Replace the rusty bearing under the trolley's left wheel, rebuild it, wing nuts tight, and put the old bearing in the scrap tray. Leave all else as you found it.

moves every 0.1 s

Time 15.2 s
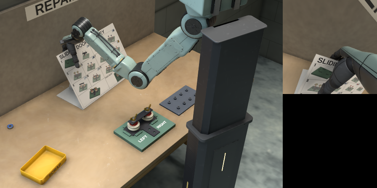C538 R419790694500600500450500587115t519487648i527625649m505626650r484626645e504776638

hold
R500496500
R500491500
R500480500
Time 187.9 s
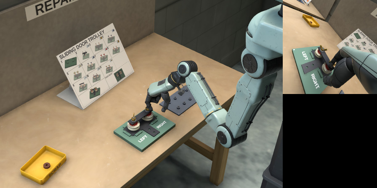C538 R522819632500600500402500520022t519526649i520584649m508552589r486548579e594793562

R473502497
R476501512
R486500523i499504500
R500500526i499505500
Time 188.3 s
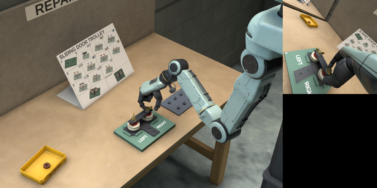C538 R514820637501600500402501519022t519526649i520582650m508552589r486548579e589792568

R513500523i499505500
R522500513i499504500
R527500500
R522500487
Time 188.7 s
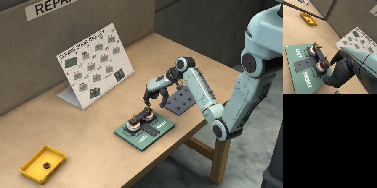C538 R523820641500600500402500519026t519526649i519591650m508553589r486548579e591792569

R513500478i500496500
R500500475i500494500
R487501477i500493500
R478501486
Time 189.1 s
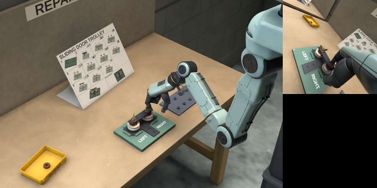C538 R522820631500600500402500520022t519526649i520583650m508552589r486548579e594793562

R474501499i500498500
R477501513
R487501523i499504500
R500500525i499505500
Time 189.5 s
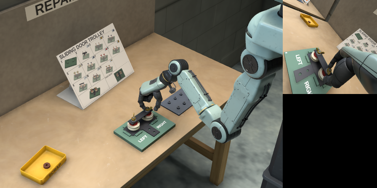C538 R514820637501600500402501519022t519526649i520582650m508553589r486548579e589792568

R514499522i499506500
R523499513
R527500500
R522501487
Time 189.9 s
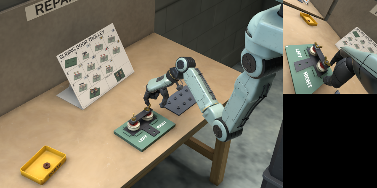C538 R522820641500600500402500519026t519526649i519590650m508553589r486548579e591792569

R512501478i500496500
R499501475i500495500
R487500477i500494500
R478501486i500494500
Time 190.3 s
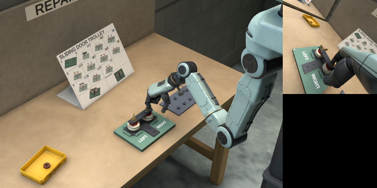C538 R522820631500600500402500520022t519526649i520584650m508552589r486548579e594793562

R474501500i500498500
R478501512
R487501518i499504500
R496500518i499505500
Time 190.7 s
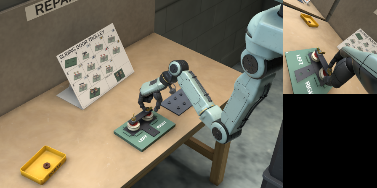C538 R514821635501600500402501519021t519526649i520581650m508552589r486548579e589792567

R503499515i499506500
R503499509i499505500
R498499502i499503500
R494500498
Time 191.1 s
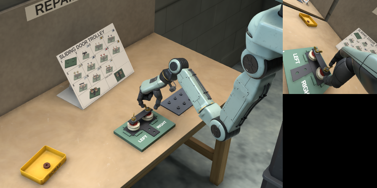C538 R514820639500600500402500519024t519526649i519587650m508553589r486548579e588791570

R493501497
R495500497i500499500
hold
hold
Ri500499500
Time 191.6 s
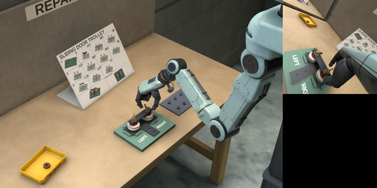C538 R512820638500600500402500519024t519526649i519587650m508553589r486548579e588791569

hold
Rt500504500i500497500
Rt500507500i501494500
Rt500505500i501491500
Rt500504500i500496500
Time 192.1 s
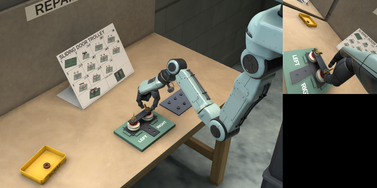C538 R512820638500600500402500519015t519532649i520580650m508552589r486548579e588791569

Rt500504500i500496500
Rt500504500i500497500
Rt500502499
Rt500501500i500499500
Rt500501500i500499500
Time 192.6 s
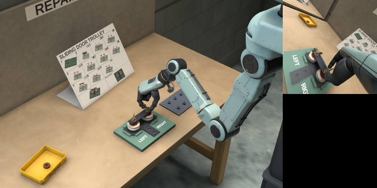C538 R512821638500600500402500519010t520536648i521577650m508552589r486548579e588791569

Rt500506499i501495499m500500499r500500499
Rt500499500i500501500m499500501r500500501
Rt500504499i500496499m499500500r500500499
R500500500500505500500t500498501i500502501m500500501r500500501
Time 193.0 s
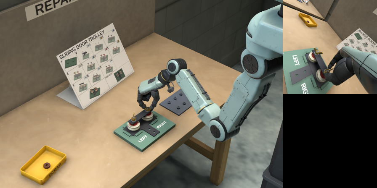C538 R512820638500600500402500520006t520538648i521574649m508552589r486548579e588791569

R500501501500512500500
R500501501500517500500
R500500500500519500500
R500500499500519500500i499500500
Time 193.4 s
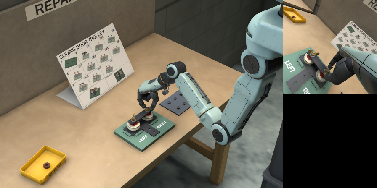C538 R512821638500600499411501545008t519537649i521576650m508552590r486548580e589792565

R500500500501519500500
R500500500501519500500
R500500500500519500500
R500500500500519500500i500499499
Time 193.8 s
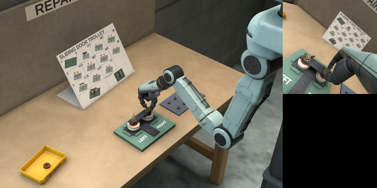C538 R512821638500600499427501569009t519536649i521576650m508552590r486548580e590793561

R500500500501519500500t501500499
R500500500501519500500
R500500500500519500500
R500500499500520500500i499500500
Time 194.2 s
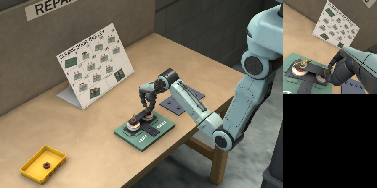C538 R512821638500600500447500585010t517535648i521576650m508553590r486548580e590793559

R499499499500520500500t503506499i500496499m500500499r500500499
R499499500500519499500t504510498i501492498m500499496r500500496
R499500500500519499500t505514497i501489497
R499500500500520500500m500500496r500500496
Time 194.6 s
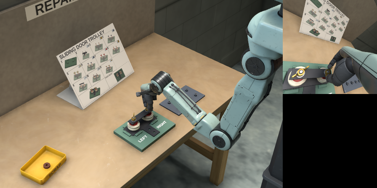C538 R512821638500600500477500597007t513536648i522575650m508552586r487548576e587793559

R499499500500520500500t507512497m500500496r500500497
R499499500500519499500t508510498i501492497m500500496r500500497
R498499501500519499500t508509499i500493498m500500496r500500497
R498499501500516500500i500494498m500500496r500501497
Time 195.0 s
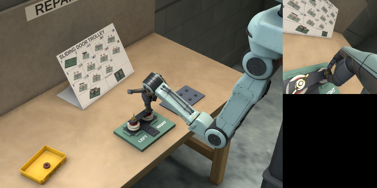C538 R511821638500600500505500600007t508536647i522574649m508552581r487548573e582792561

R499499500m500500496r500501497
R500499500500503499500t512508500i500495499m500500496r500501497
Rt513507500i500496499m500501497r500501497
Rt512506500m500502499r500501498
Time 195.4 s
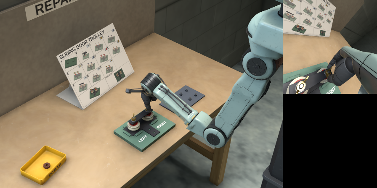C538 R511821638500600500508500600007t507537647i522574650m508552577r486550569e580791561

R500500500500499500500t511504500i499499499m500501501r500501500
R500500500500494500500t509493501i498509501m500499506r500499505
R501499500500489500500t511481502i497520501m499501508r500500508
R501499500500486500500t510478502i497524501m500500507r500500508
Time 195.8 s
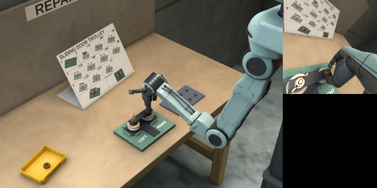C538 R511821638500600500498500600017t511531648i521581650m508553582r487549573e583792561

R501500500500485500500t508480500i497522499m500500507r500499507
R501500500500485500500t505489499i499509499m500499505
R502499500500484500500t502497500i500501500
R502499500500484500500t501501500
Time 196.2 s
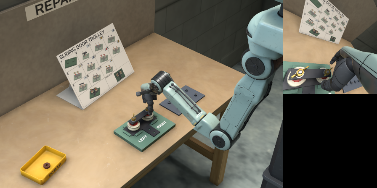C538 R512821638500600500474500597046t520511648i519601650m508553589r487548580e587793559

R501493500500485500500t499502500m500500501
R501484500500485500500
R502475497500488500500
R506467493500494500500
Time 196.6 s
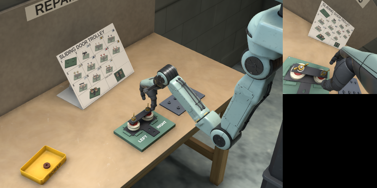C538 R513812637500600500453500588043t519513648i519599650m508553590r487548580e588793560

R508463491
R508463490499499500500
R507469492
R505479495
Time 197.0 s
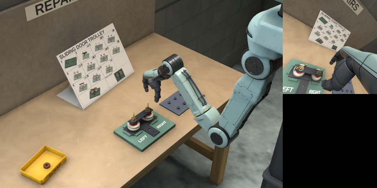C538 R516798633500600500451500587043t519513648i519599650m508553590r487548580e586792562

R502489497
hold
hold
R500500500
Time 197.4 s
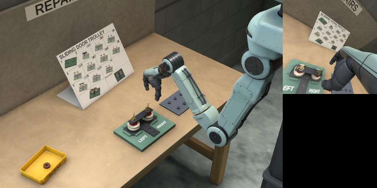C538 R516796633500600500452500587043t519513648i519599650m508553590r487548580e585792563

hold
hold
hold
hold
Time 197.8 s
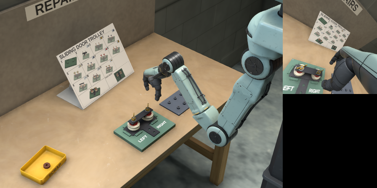C538 R516796633500600500452500588043t519513648i519599650m508553590r487548580e585792563

hold
hold
hold
hold
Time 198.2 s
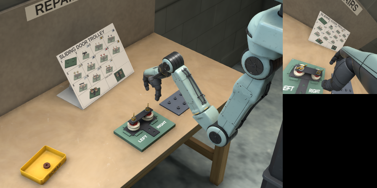C538 R516796633500600500452500588043t519513648i519599650m508553590r487548580e585792563

done
